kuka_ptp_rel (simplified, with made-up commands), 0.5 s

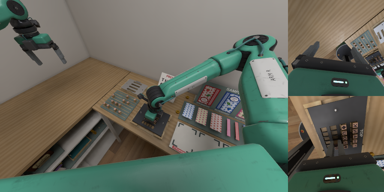R joints 102 29 -117 130 -96 67 47, 386 -90 43, 0 0 -100, 80 -60 0, 13. L joints 116 53 -104 80 104 -100 26, 644 413 298, 0 0 -100, 0 -100 0, 110. Torso joints 640. Camera 133 -8 562, 64 -8 -76, -12 -99 0

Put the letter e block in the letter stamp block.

R: PTP_REL {A1 -0.75, A2 -0.15, A3 -0.47, A4 -0.25, A5 -1.02, A6 -0.28, A7 0.24}
R: GRIP(8.0)
